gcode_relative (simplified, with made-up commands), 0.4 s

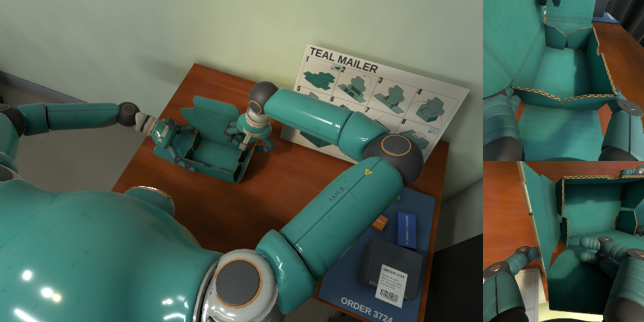R 464 -96 847, 0 17 -99, 3 98 17, 44, tips 0 -32 130, 12 30 130, -12 30 131. L 433 50 782, 2 -91 -41, -100 -2 1, 109, tips 0 63 146, 12 -62 147, -12 -63 147. Base. Camera 22 -250 1644, 43 17 -89, 34 -94 -1

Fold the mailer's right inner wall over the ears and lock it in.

T1 G91 G1 X-32.7 Y41.1 Z4.4 A6.2 B-0.2 C0.0 S43.6
T2 G91 G1 X0.6 Y-0.2 Z-0.2 A0.0 B0.0 C0.0 S94.3
